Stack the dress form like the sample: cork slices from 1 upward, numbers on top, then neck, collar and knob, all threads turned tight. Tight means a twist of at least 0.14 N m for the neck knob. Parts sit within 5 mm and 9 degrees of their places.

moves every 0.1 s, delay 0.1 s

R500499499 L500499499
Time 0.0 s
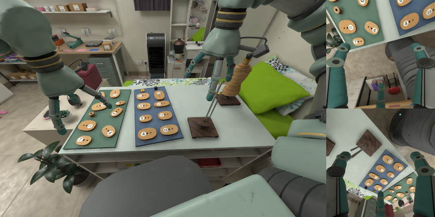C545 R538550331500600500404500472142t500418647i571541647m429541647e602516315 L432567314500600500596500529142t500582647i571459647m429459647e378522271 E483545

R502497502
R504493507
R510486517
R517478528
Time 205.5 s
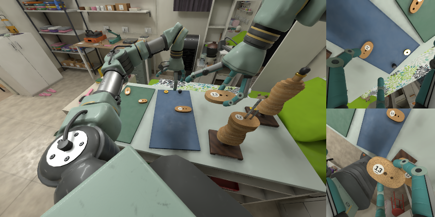C545 R548553323479598504596521483115t500388626i537520647m463521647e591508258 L516588391500600500412500547136t500612626i550471647m449471647e455546360 E543545

R560481486500503500500
R553501489
R538512492
R525512495500501499500
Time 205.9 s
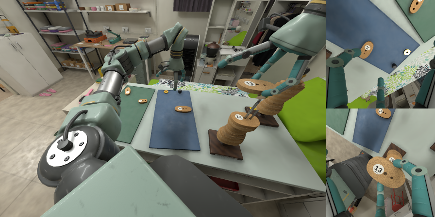C545 R568543319479598505595522479115t500388626i537520647m463521647e596504249 L516588392500600500412500547136t500612626i550471647m449471647e455546361 E543545

R511507497
hold
R500500498
hold
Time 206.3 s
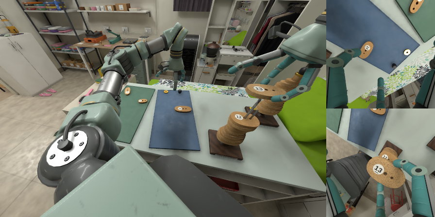C545 R575547318479598505595521478115t500388626i537520647m463521647e599506247 L516588392500600500412500547136t500612626i550471647m449471647e455546360 E543545

hold
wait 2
R501502497500499500500
R502506496500499501500
R502510497
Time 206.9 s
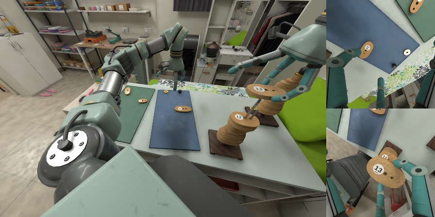C545 R575547318479598505595521478115t500388626i537520647m463521647e600506247 L516588392500600500412500547136t500612626i550471647m449471647e455546360 E543545

R501511497
R500511498
R500509498
R500507498
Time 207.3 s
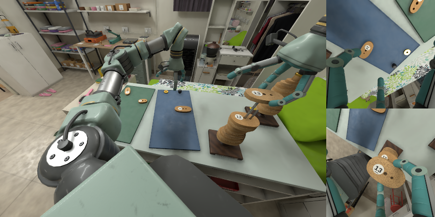C545 R575551318479598505595522479115t500388626i537520647m463521647e602508247 L516588392500600500412500547136t500612626i550471647m449471647e455546360 E543545

R500506498
hold
hold
hold
